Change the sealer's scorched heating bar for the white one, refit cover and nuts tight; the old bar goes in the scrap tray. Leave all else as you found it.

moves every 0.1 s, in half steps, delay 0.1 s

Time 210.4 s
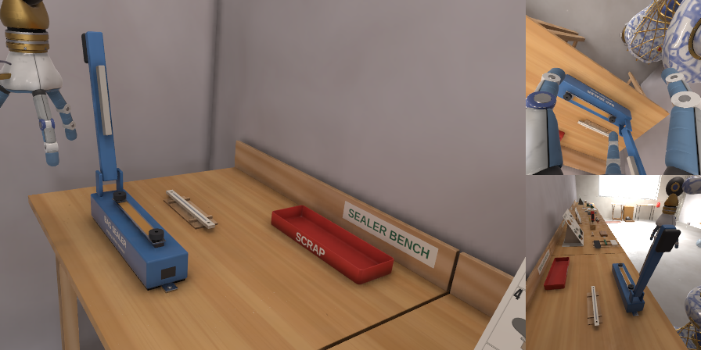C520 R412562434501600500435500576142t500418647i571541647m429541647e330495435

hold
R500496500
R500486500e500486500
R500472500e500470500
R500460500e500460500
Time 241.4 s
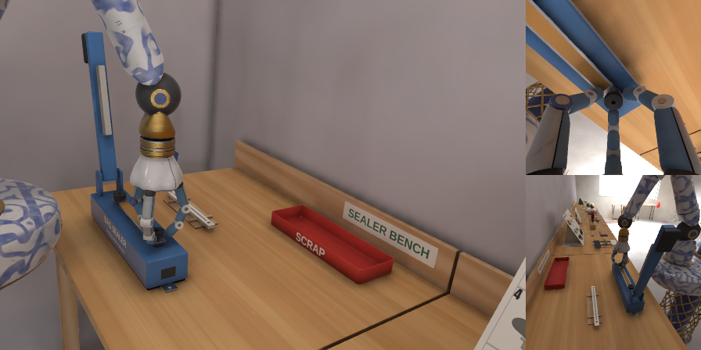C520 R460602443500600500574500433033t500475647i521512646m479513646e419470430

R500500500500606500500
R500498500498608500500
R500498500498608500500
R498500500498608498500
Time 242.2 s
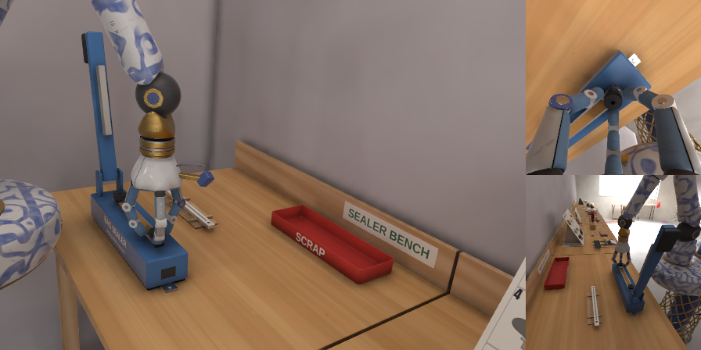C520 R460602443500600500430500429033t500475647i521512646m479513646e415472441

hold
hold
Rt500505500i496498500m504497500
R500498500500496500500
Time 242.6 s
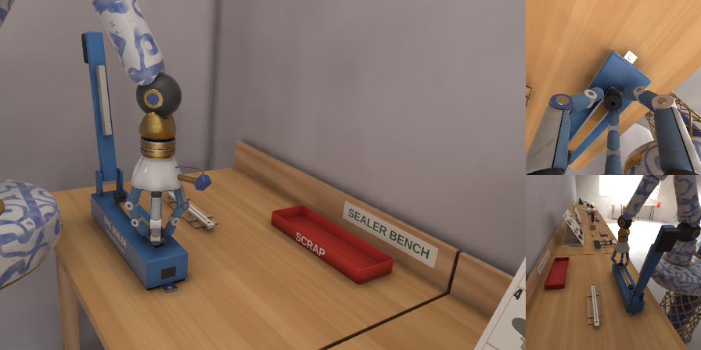C520 R460602443500600500423500436033t500475647i521512646m479513646e415472442

R500498500500494500500t500506500i496498500
R500500500500494500500t500506500i496498500m504498500
R500500500500494500500t500501500i496498500m504498500
R498500500500486500500t500502499i499499499m502499499
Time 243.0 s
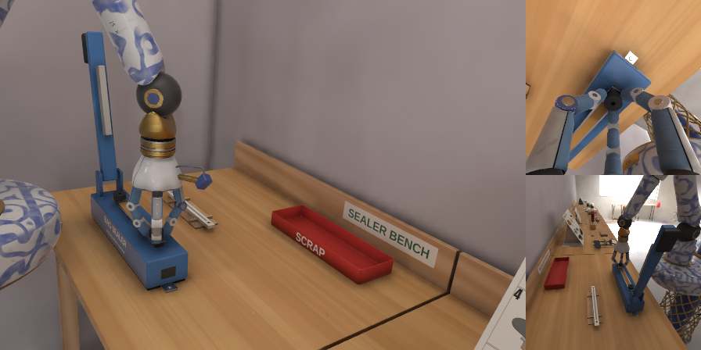C520 R460602443500600500426500433024t500481647i517510647m482510647e415472441

R498500500500450500500t500505497i495496497m506497497
R500500500500412500500t500510496i491494495m510495495
R500500500500394500500t500511496i489494495m511494495
R498500500502392502500t500510496
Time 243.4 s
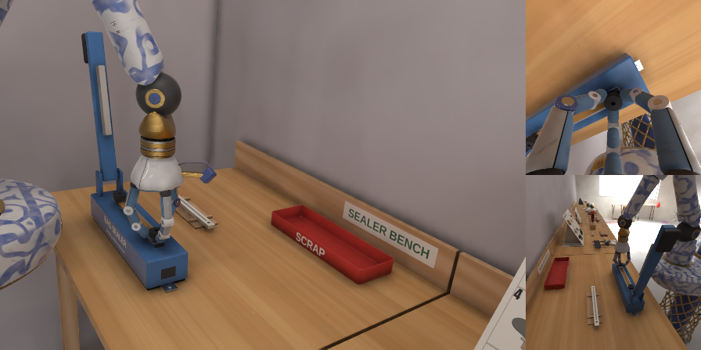C520 R460602443500600500464500407022t500481647i517510646m483509646e416471439

R498498500502392502500i490494495
R500498498500392500500m510494495
R500500500500394500500
R500498500502394502500
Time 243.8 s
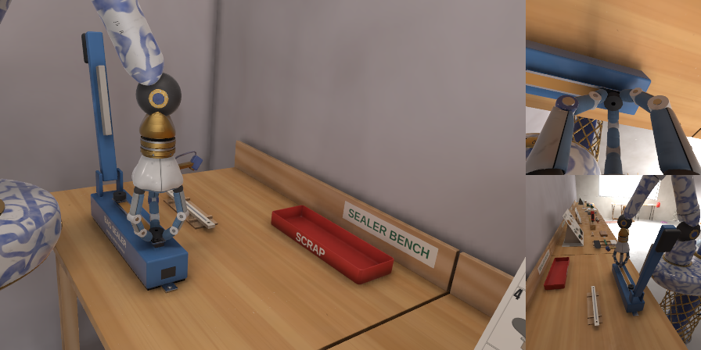C520 R460602443500600500534500406021t500481647i516510646m483509646e418471434

R500498498502392502500
R500500498500394500500
R500498500500394500500e509500472
R500498500502392500500
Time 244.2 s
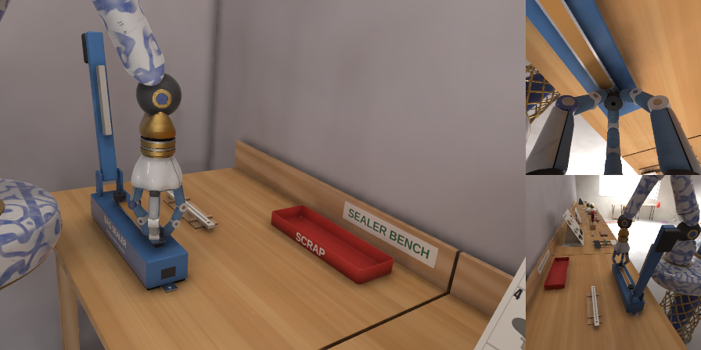C520 R460602443500600500595500469021t500482647i516510646m483509646e419470429

R500500498502392500500
R500498500500394502500
R500498500500392502500
R500500500502392500500
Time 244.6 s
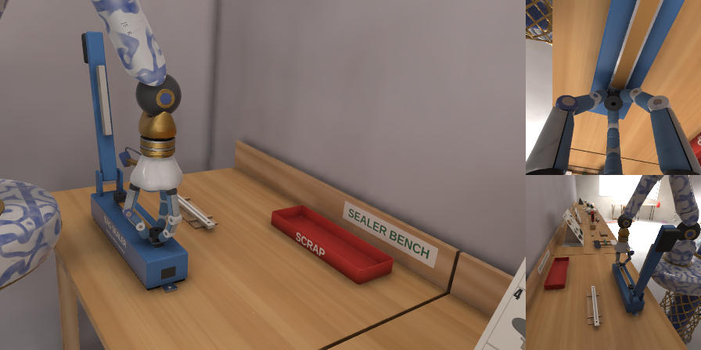C520 R460602443500600500588500548021t500481647i516510646m483509646e421471423

R500498500502394500500
R502498500500392500500
R502498500500392500500
R500498502500394500500
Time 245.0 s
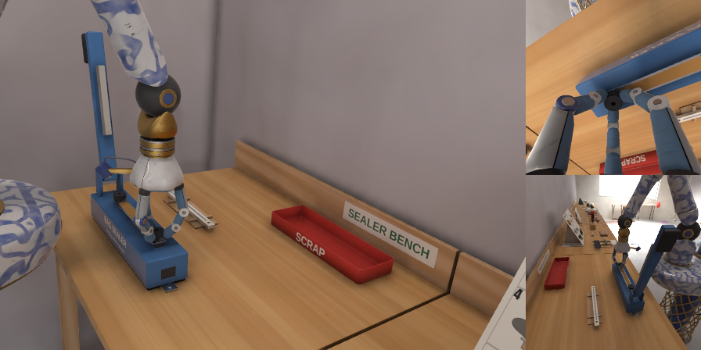C520 R460602443500600500535500594021t500481647i516510646m483509646e423471418

R500498502500394500500
R500498502502392502500
R500498502502392502500
R500498502500394500500
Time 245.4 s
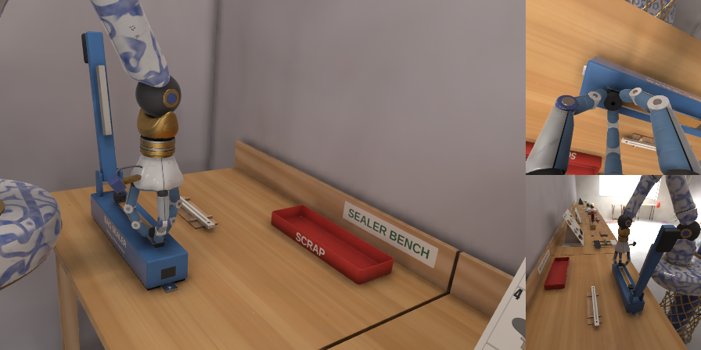C520 R460602443500600500456500590021t500481647i516509646m483509646e425472412

R500498502500392500500e515512463
R500498502502392500500
R500498502502392500500
R500498502500400500500
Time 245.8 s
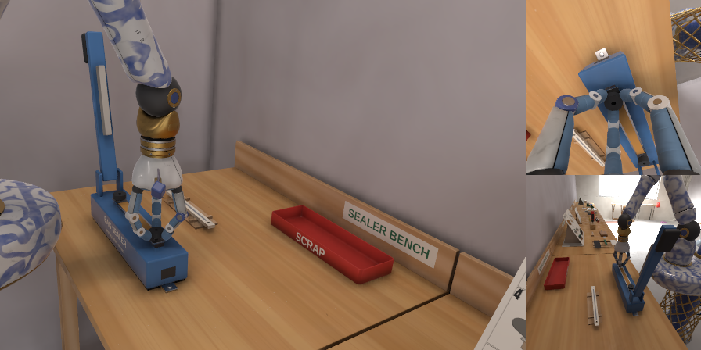C520 R460602443500600500402500520021t500481647i517510646m484509646e428475405

R500498502500438500500
hold
hold
R498498502500500500500
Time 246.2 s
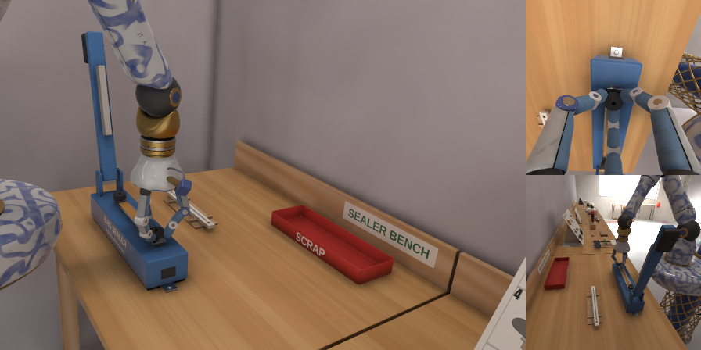C520 R460602443500600500402500482021t500482647i517510646m484510646e430477400

Rt500506497i492495496m508495496
R498498502500502500500t500502499i497498499m503498499
R498498502502512502500t500499500i501500500m499500500
R498498502502550502500t500499500i501501500m499501500
R500498502500588500500t500499500i501502500m498501500
R500498500498606500500t500498500i501502500m497501500
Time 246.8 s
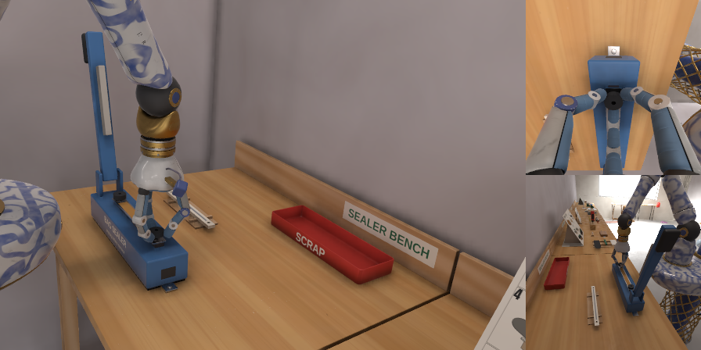C520 R460602443500600500400500491024t500480647i519510647m483510647e429476401

R500498500498610500500t500495500i503502500m496502500
R498500498498608500500t500495499
R498500500500608500500i502501500
R500500500500608500500t500499500
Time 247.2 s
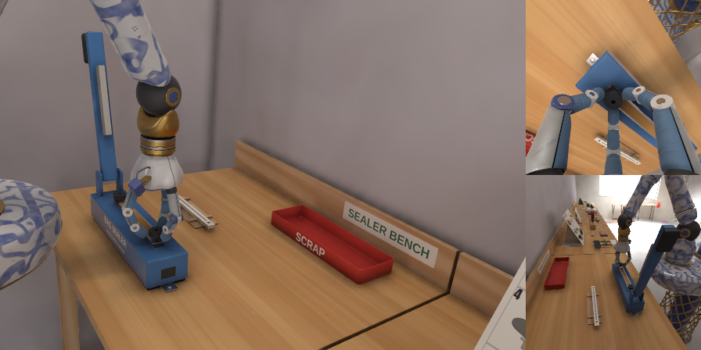C520 R460602443500600500430500571032t500475647i521512647m479512647e426473410

R502498500498608500500
R500498500498608500500t500501500
R500500500500608500500
R500500500500608500500
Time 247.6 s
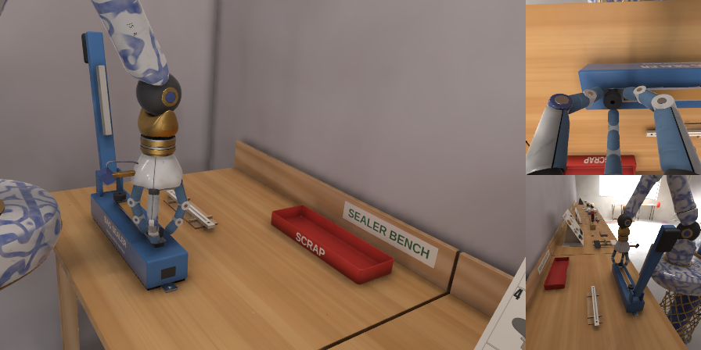C520 R460602443500600500494500600034t500474647i522513647m479513647e424471416

R500500500498608500500
R498500500498608500500
R500500500500608500500
R500498498500608500500
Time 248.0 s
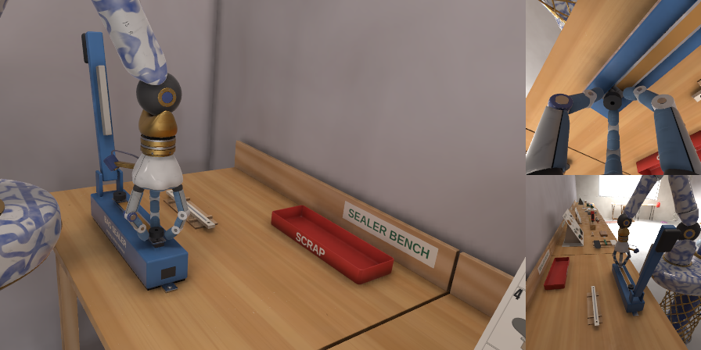C520 R460602443500600500576500565034t500475646i522513647m478513647e422471422

R500498500498608500500
R498500500498608500500e493498516
R500500500498608498500
R500500498500608498500
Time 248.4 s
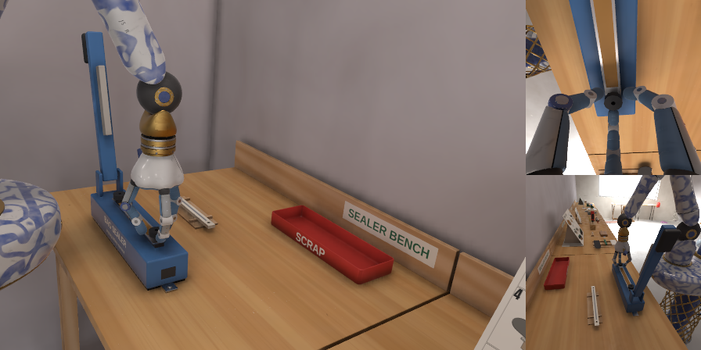C520 R460601443500600500599500489034t500475646i522513647m478513647e420470426

R500500500500608500500
R500500500500608500500
R500500500498608500500
R498500500498608500500
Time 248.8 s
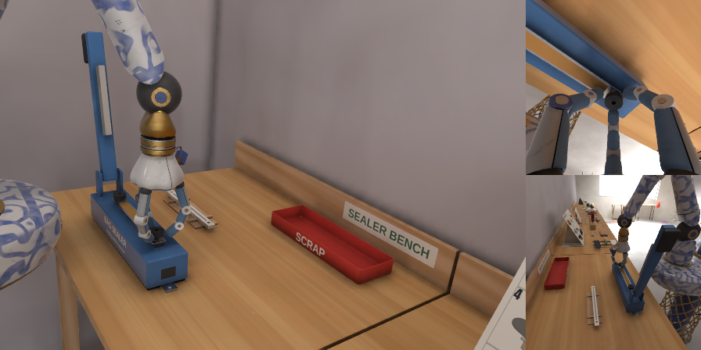C520 R460602443500600500560500420034t500475646i522513647m478513647e418470431

R500500500498608498500
R500500500498608498500
R500500500500608500500
R500500500500608500500
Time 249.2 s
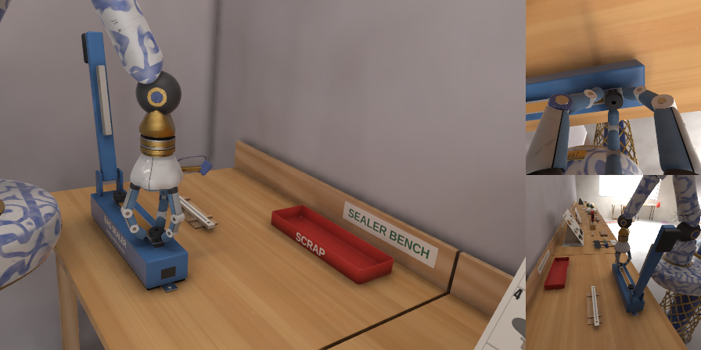C520 R460602443500600500482500402034t500475646i522513647m478513647e416471436

R500500500498600500500
R500502500498562498500
hold
R500500500500502500500
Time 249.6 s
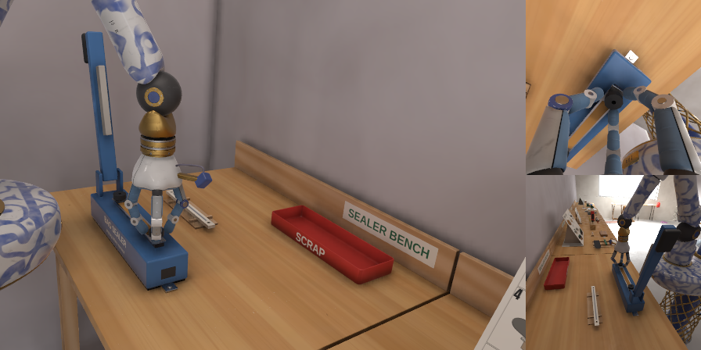C520 R460602443500600500426500433034t500475646i522513647m478513647e414472441

hold
Rt500502500i497498500m502498500
R500498498500498500500t500505500i495497500m504497500
R500498498500496500500m504497500
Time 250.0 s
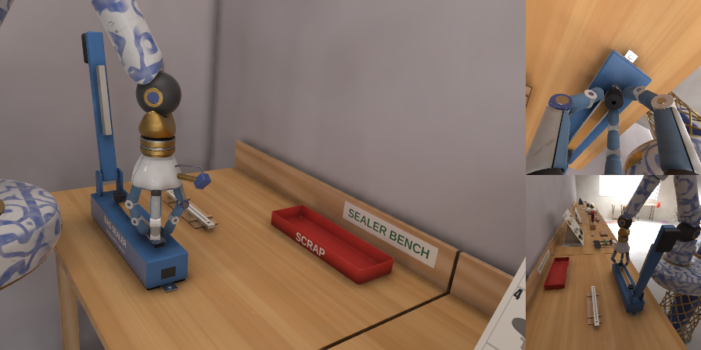C520 R460602443500600500423500436032t500476646i521512647m479512647e414472441

R500500498500494500500t500505500i495497500m505498500
R500500500500494500500t500505500i495497500m505498500
R500500500500494500500t500499500i499500499m505498500
R500500500500486500500t500503499i495497498m504498498
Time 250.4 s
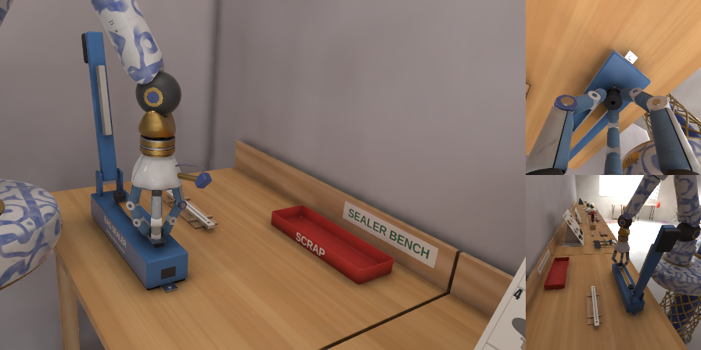C520 R460602443500600500426500433023t500480647i517510648m483510647e414472441

R500500500500452500500t500506497i491494495m508495495
R500500500500416500500t500509496i489493494m509495494e511496474
R500500500502400502500t500507497i491493495m508496496
R500500500502398502500t500507497i491493495m509496496
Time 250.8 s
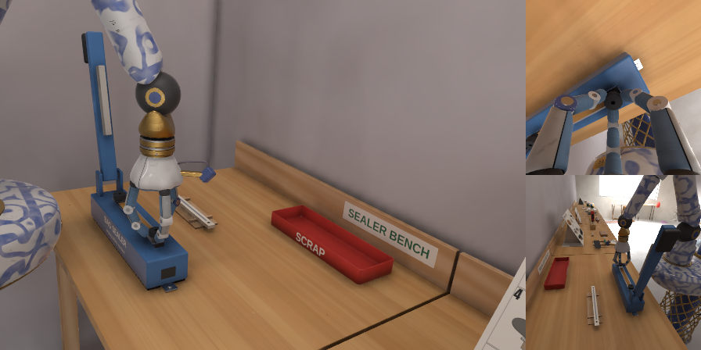C520 R460602443500600500453500412022t500481646i516510647m484509646e416471438

R500500500500398500500t500508497i490492495m510495496
R500500500500398500500i490491494m510495495
R500500502502398502500
R500500502502398502500
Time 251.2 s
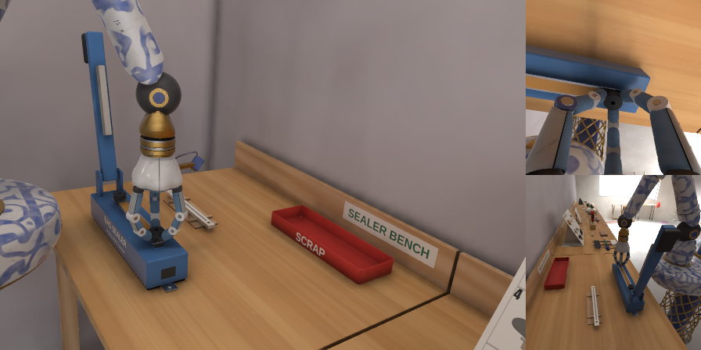C520 R460602443500600499537500407021t500481646i516510647m484509646e418470433

R498500500502398500500m510494495
R498500500500398500500
R498500500500398500500
R498500502500398502500
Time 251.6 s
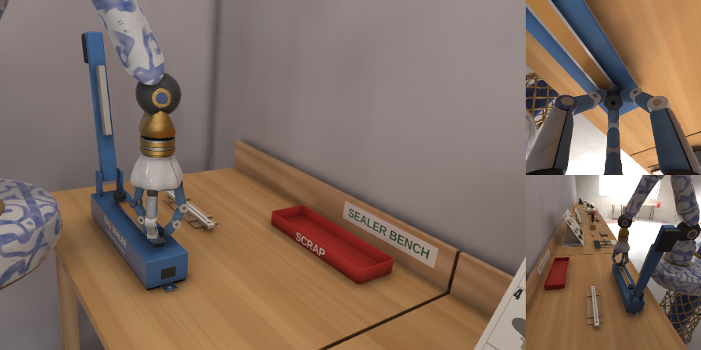C520 R460602443500600500592499460021t500481646i516510646m484509646e419470429

R498500500500398502500
R498500500502396502500
R498500500502398502500
R498500500500400500500
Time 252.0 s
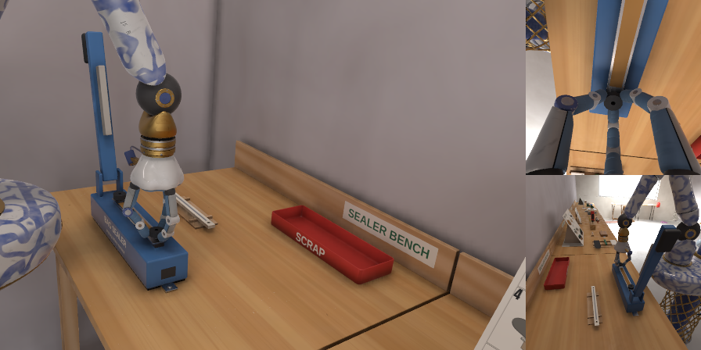C520 R460602443500600500593500536021t500481646i516510646m484509646e421470424

R498500500500398500500
R498500500500398500500
R500500500500398502500
R500500500500398502500t500508496i491490495e513506467
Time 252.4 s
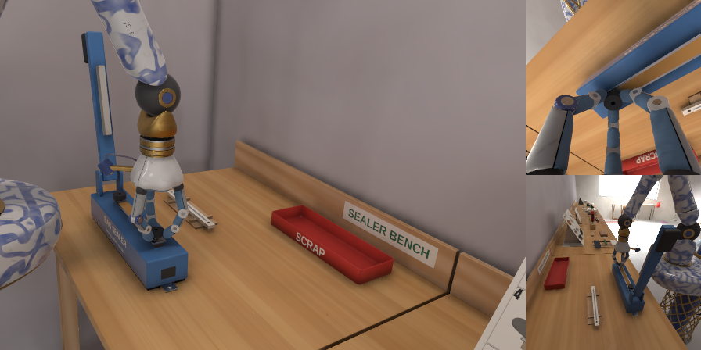C520 R460602443501600500542500591021t500481646i516510646m484509646e422471420

R500498500502398500500
R498498500502398500500
R498498500500398500500
R500498500500406500500
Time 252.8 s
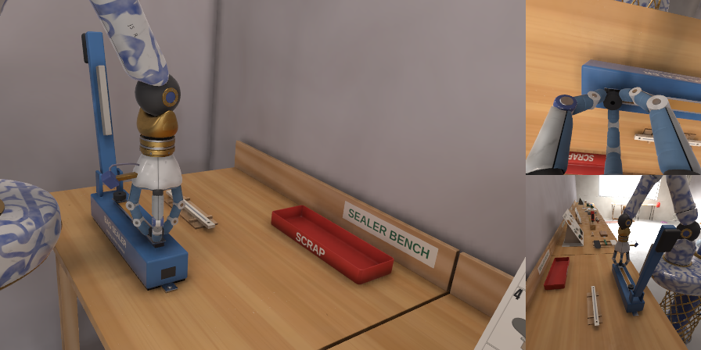C520 R460602443500600500466500594021t500480646i517508647m485509646e425472413

R500498498500442500500
R500498498500480500500i489493495m508494496
hold
hold
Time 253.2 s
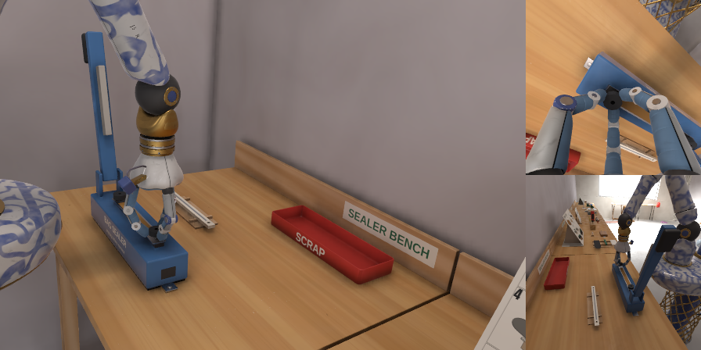C520 R460601443500600500435500576021t500480646i517509647m485509646e426473410

R500496500
R500492500
R500488500
R502482500
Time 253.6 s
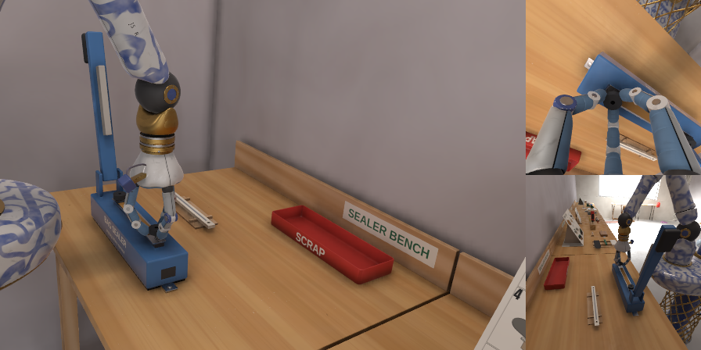C520 R460600443500600500436500577021t500480646i517509647m484509646e425472410

R512472500500506500500
R530468499500514500500
R564480498500528500500
R596494496500544502500
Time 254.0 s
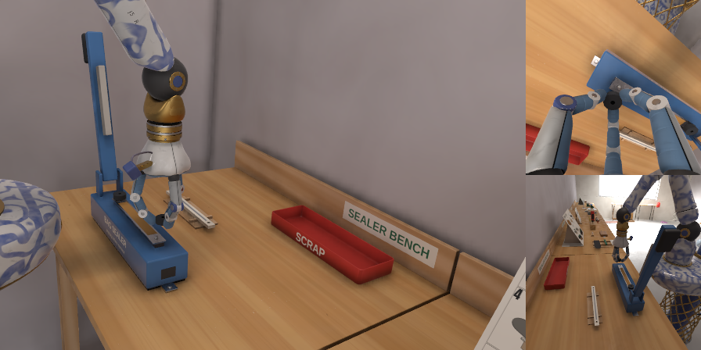C520 R465594443501600500442500581021t500480646i517509647m484509646e422471409

R616500495500552500500
R620502493500556498500
R614508494500556498500
R604518494500554498500
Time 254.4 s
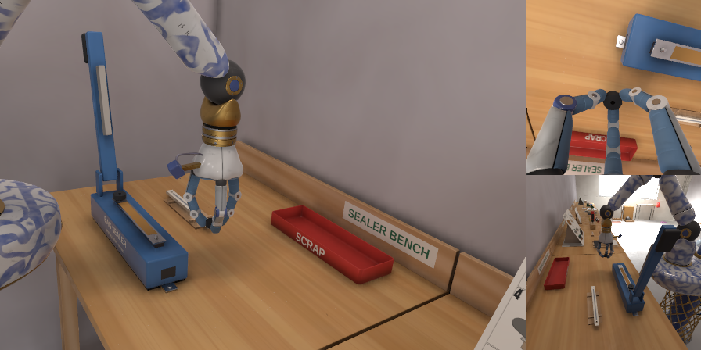C520 R489594441499600500477500597021t500480646i517509647m484509646e434479408

R576546497500544498500t500509496i490492494m508493495
R546574498498532498500
R520584499498524498500
R504582500500518498500
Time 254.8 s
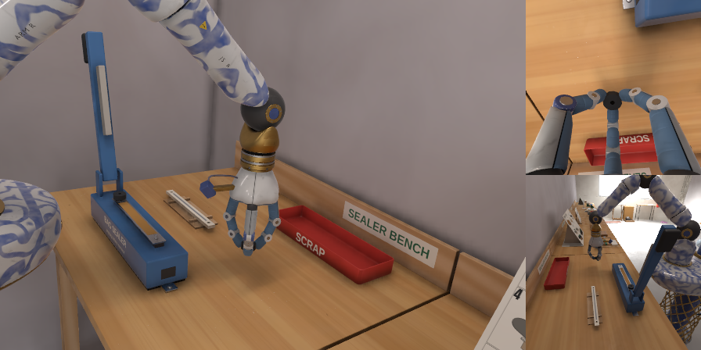C520 R504606441499600500507500600021t500480646i516509646m484508646e447490411

R498568500500514498500
R500552500500510498500
R500532500e512518500
R498516498500502498500
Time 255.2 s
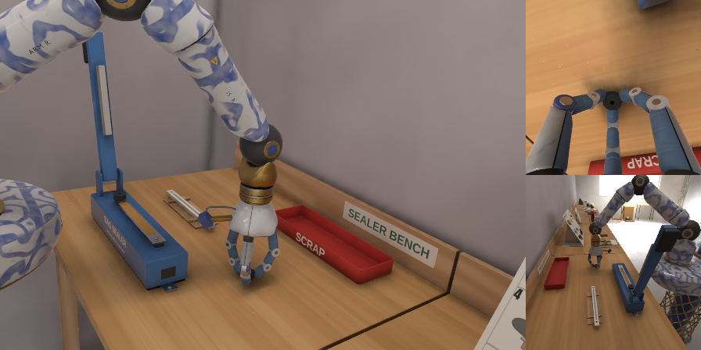C520 R504620441499600500517500599021t500480646i516508646m484508646e453498414

R500506500i491492495m508494496
hold
R500502500
hold
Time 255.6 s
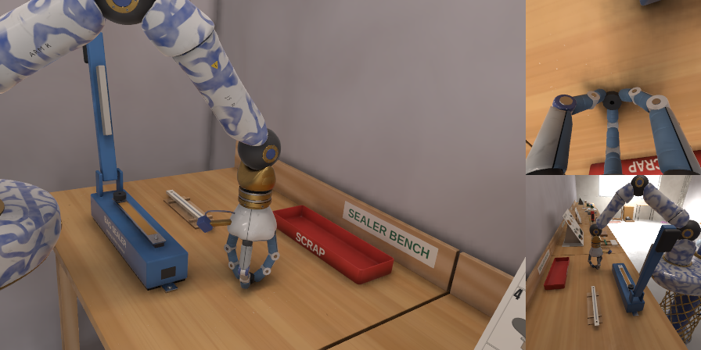C520 R504621441500600500517500599021t500479646i516508646m484508646e454500414

R500500500
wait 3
Rt500509496i492494496m506495497
Rt500504499i497497499m503498499
Rt500499500i501500500m499500500
Ri501501500m499501500
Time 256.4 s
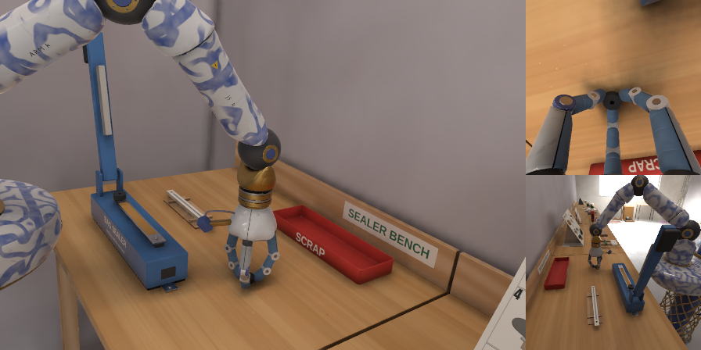C520 R504621441500600500517500599022t500479647i517508646m484508646e454499414

Rt500498500i502501500m499501500
Rt500498500i502501500m498501500
Rt500496500i504502500m497502500
Rt500495500i504502500
